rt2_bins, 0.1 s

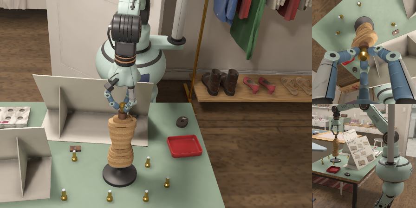R 593 -81 303, 1 0 -100, -88 -48 -1, 19, tips 0 -18 146, 15 8 146, -15 9 146. Base. Camera 1527 -155 991, -80 15 -58, 12 99 9

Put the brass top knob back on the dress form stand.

0 128 128 128 128 128 104 247 128 122 131 135 133 134 121 133 133 128 128 128
